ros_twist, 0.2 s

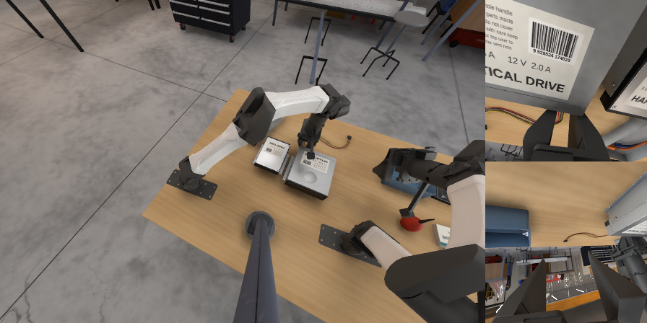R 305 -337 122, 68 28 -68, -39 92 -1, 75. L 363 -72 27, 11 0 -99, 2 100 0, 20. Camera -99 24 628, 46 17 -87, 36 -93 0

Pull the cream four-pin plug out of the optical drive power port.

right_twist: {linear: {x: 0.000, y: 0.000, z: 0.000}, angular: {x: 0.00, y: 0.00, z: 0.00}}
right_gripper: {position: 0.075}
left_twist: {linear: {x: 0.000, y: 0.000, z: 0.000}, angular: {x: 0.00, y: 0.00, z: -0.02}}
left_gripper: {position: 0.010}
